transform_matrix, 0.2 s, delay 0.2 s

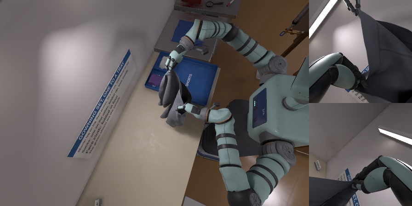R 554 -9 642, 31 40 -86, 52 69 50, 0, tips 14 32 105, 18 40 105, 3 37 105. L 468 118 501, 57 -7 -82, -81 10 -57, 0, tips 6 -47 98, 16 -23 95, 3 -52 109. Base. Camera 466 385 1213, 18 -35 -92, -96 -25 -10
right matrix: -0.799 0.517 0.306 0.554 0.601 0.692 0.400 -0.009 -0.005 0.503 -0.864 0.642; gripper: 0.000; thumb: 0.014 0.032 0.105; index: 0.018 0.040 0.105; middle: 0.003 0.037 0.105
left matrix: -0.124 -0.815 0.566 0.468 -0.992 0.104 -0.069 0.118 -0.003 -0.570 -0.821 0.501; gripper: 0.000; thumb: 0.006 -0.047 0.098; index: 0.016 -0.023 0.095; middle: 0.003 -0.052 0.109
base: 0.000 0.000 0.000

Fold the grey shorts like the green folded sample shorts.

right matrix: -0.800 0.517 0.305 0.554 0.600 0.693 0.400 -0.009 -0.005 0.503 -0.864 0.642; thumb: 0.019 0.075 0.076; index: 0.014 0.012 0.086; middle: 0.005 0.023 0.095
left matrix: -0.124 -0.815 0.566 0.468 -0.992 0.103 -0.068 0.118 -0.003 -0.570 -0.822 0.501; gripper: 0.032; thumb: 0.010 -0.015 0.104; index: 0.018 -0.063 0.105; middle: 0.004 -0.065 0.105
